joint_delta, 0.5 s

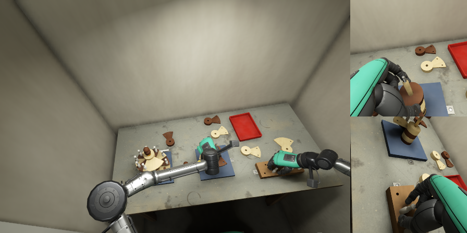R joints 69 89 -77 122 98 -45 -23, 403 -260 906, -4 2 -100, 64 77 -1, 12, tips 15 28 125, 15 66 125, 7 44 75, -10 40 66, -22 39 60. L joints 117 34 -112 117 57 -62 121, 508 -1 1004, 12 -40 -91, -96 -29 0, 27, tips 15 -18 124, 15 -75 126, 6 -45 63, -10 -43 56, -22 -41 51. Torso joints 260. Base. Camera 158 139 1741, 62 2 -79, -11 -99 -12

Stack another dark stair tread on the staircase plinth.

R499500499500499501500500t500500500i500500500m500500500r500500500l500500500 L451485466491421519548485t502480496i502520496m500500500r500500500l500500500 B500500500
